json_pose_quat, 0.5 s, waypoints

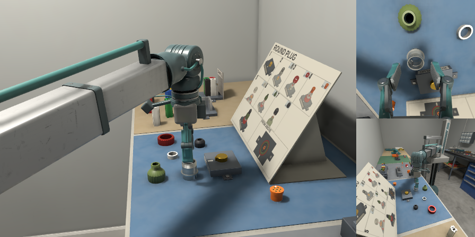R 704 -548 956, 0 0 -100, 99 -17 0, 56. Camera -78 -467 1348, 93 -7 -36, -10 -99 -6
{"arm": {"position": [0.704, -0.548, 0.956], "rotation": [0.000, -0.765, -0.644, -0.001], "gripper": 0.056}}

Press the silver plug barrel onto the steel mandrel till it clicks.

{"arm": {"position": [0.704, -0.548, 0.915], "rotation": [0.000, -0.768, -0.641, -0.001], "gripper": 0.046}}
